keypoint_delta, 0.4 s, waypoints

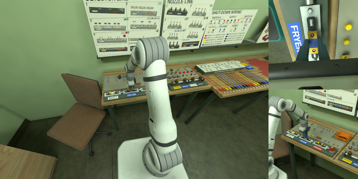R -32 590 577, 0 100 0, -19 0 98, 19. Camera 627, 0 72 69, 100 0 0

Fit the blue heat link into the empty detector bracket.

R500510500503500486497500515
